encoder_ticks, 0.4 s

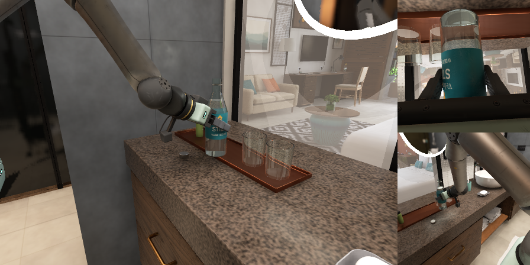R joints -28 44 -41 119 150 46 -138, 670 -22 136, 86 9 -50, -11 99 0, 63. Torso joints 522. Camera 286 -545 318, 50 81 -30, 85 -53 -1
1732,2549,1584,3404,3752,2570,478,63,522

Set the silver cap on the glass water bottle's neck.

1761,2598,1587,3440,3776,2658,448,53,522
